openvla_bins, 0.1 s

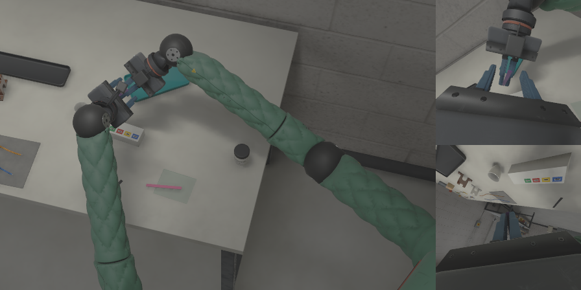R -270 -140 1887, -77 53 36, 62 77 19, 7. L -246 -144 1825, 27 -43 86, 61 77 19, 52. Camera 1746, 0 -48 -88

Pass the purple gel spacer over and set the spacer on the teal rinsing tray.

128 128 128 128 128 128 0 128 128 128 128 128 128 138
